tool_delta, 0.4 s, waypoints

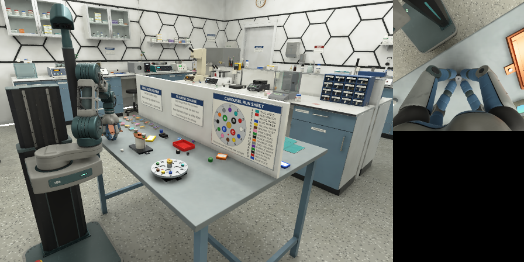R -537 532 1385, 0 100 0, 58 0 81, 20, tips 0 -20 158, 20 0 158, 0 20 157, -20 0 157. Base. Camera 1407, 1 33 94, 100 -2 0

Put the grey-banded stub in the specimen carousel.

R500500504500500500498t500503500i498500500m500498500r502500500 B500500500
